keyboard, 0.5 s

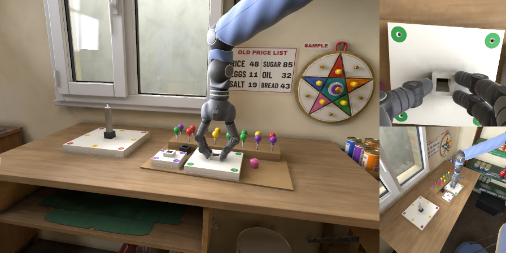R 94 291 751, 0 100 0, -96 0 27, 29, tips 0 -26 176, 15 26 178, -15 26 178. Base. Camera 1196, 1 26 96, 100 -2 0

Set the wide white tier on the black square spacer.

> a8 r28 w4 x17 thumb 0 9 -4 index 0 -7 -3 middle 0 -7 -3
